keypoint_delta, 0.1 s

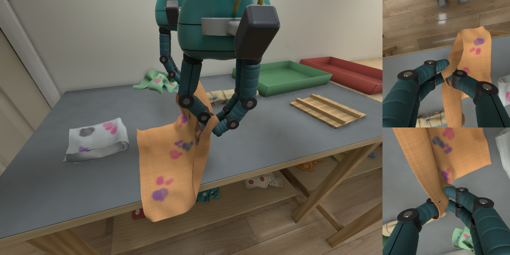R -20 125 355, 0 100 0, -100 0 4, 0, tips 0 -5 147, 12 5 148, -12 4 148. L 33 130 182, 1 100 0, -100 1 -5, 0, tips 0 5 144, 12 -4 146, -12 -6 147. Base. Head -15 38. Camera 274, 0 62 79, 100 0 0

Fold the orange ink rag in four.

R517515506500500500500500500t500525485i500481490m500480490 L518516502499500500499500499t500483491i500515492m500516492
